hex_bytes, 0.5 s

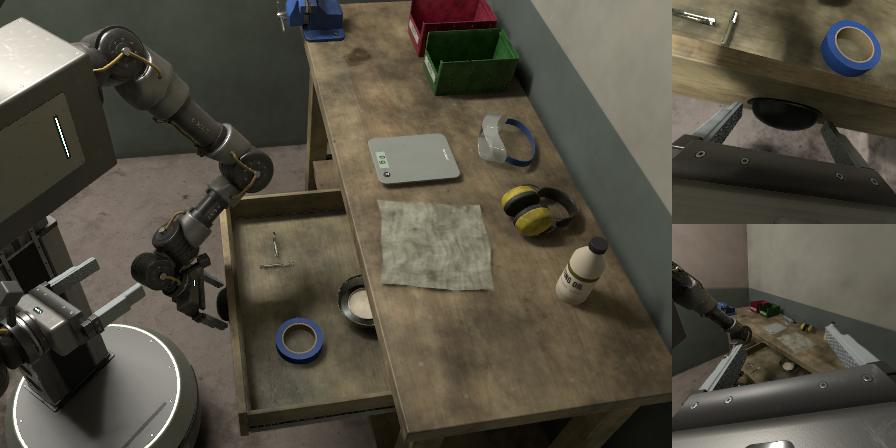R -271 803 552, 65 7 76, 73 -34 -59, 110. L -191 1364 879, 64 76 11, 18 0 -98, 110. Camera 1406, 5 77 64, 100 -6 0

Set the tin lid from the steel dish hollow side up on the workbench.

8008008028018008000008AC7AA6B57CB7C1856004
